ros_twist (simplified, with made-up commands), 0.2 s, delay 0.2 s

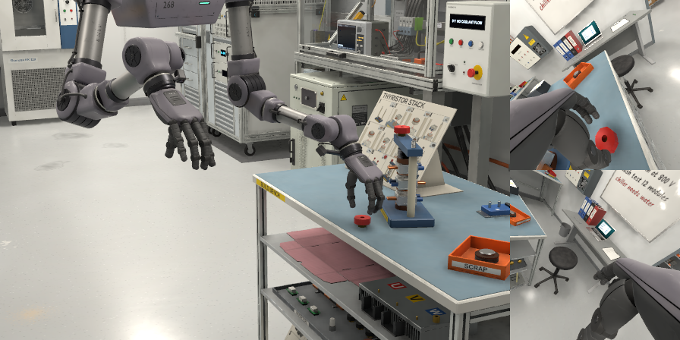R 502 -367 313, 0 0 -100, 100 0 0, 96, tips 15 -12 123, 26 105 124, 5 106 125, -16 106 122, -40 102 103. L 468 261 58, 0 0 -100, -99 10 0, 54, tips 15 -12 124, 24 -81 126, 5 -82 125, -11 -40 66, -27 -37 60. Base. Camera 1614 -1287 657, -69 68 -25, 71 71 -1

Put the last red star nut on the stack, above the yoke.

right_twist: {linear: {x: 0.000, y: 0.000, z: 0.000}, angular: {x: 0.00, y: 0.00, z: 0.00}}
right_gripper: {position: 0.096}
right_thumb: {thumb_x: 0.000, thumb_y: 0.000, thumb_z: 0.000}
right_index: {index_x: 0.000, index_y: 0.000, index_z: 0.000}
right_middle: {middle_x: 0.000, middle_y: 0.000, middle_z: 0.000}
right_ring: {ring_x: 0.000, ring_y: 0.000, ring_z: 0.000}
right_little: {little_x: 0.000, little_y: 0.000, little_z: 0.000}
left_twist: {linear: {x: -0.004, y: 0.003, z: -0.072}, angular: {x: 0.00, y: 0.00, z: 0.00}}
left_gripper: {position: 0.055}
left_thumb: {thumb_x: 0.000, thumb_y: 0.000, thumb_z: 0.000}
left_index: {index_x: 0.000, index_y: 0.000, index_z: 0.000}
left_middle: {middle_x: 0.000, middle_y: 0.000, middle_z: 0.000}
left_ring: {ring_x: 0.000, ring_y: 0.000, ring_z: 0.000}
left_little: {little_x: 0.000, little_y: 0.000, little_z: 0.000}
cmd_vel: {linear: {x: 0.000, y: 0.000}, angular: {z: 0.00}}
